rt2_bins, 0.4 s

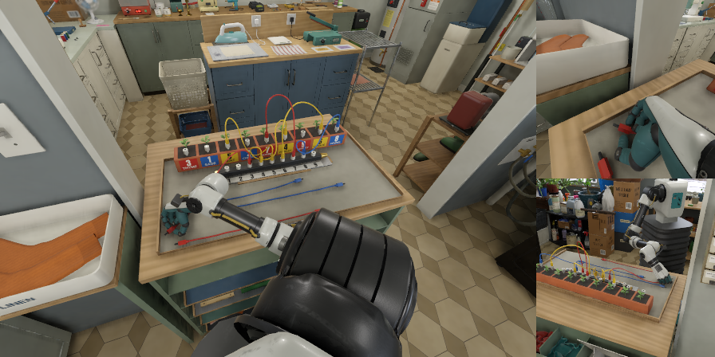R 476 -270 10, 1 55 -84, 99 -9 -5, 10, tips 18 29 106, 17 65 108, 7 44 75, -10 40 66, -22 39 59. Base. Head -62 45. Camera 37 -76 645, 32 -62 -71, -88 -47 1

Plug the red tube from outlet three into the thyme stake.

0 128 128 128 128 128 128 245 128 131 128 129 123 128 128 128 128 128 128 128 128 128 128 128 128 128 128 128
